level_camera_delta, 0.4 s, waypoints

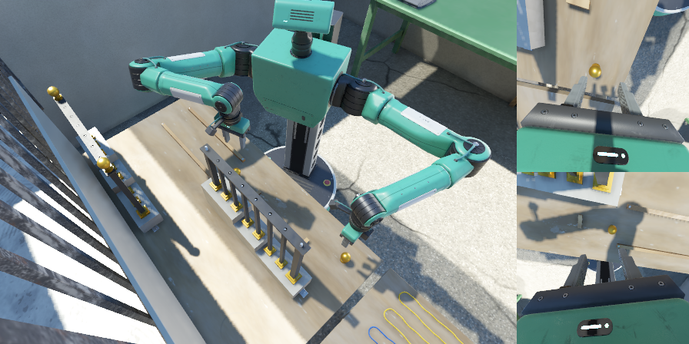R -111 838 678, 0 100 0, -88 0 48, 54. L 275 968 367, 0 100 0, 71 0 71, 54. Base. Camera 1121, -3 84 55, 100 3 0

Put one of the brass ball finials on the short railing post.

R500501498500500500500 L500501499500500500500 B483495455
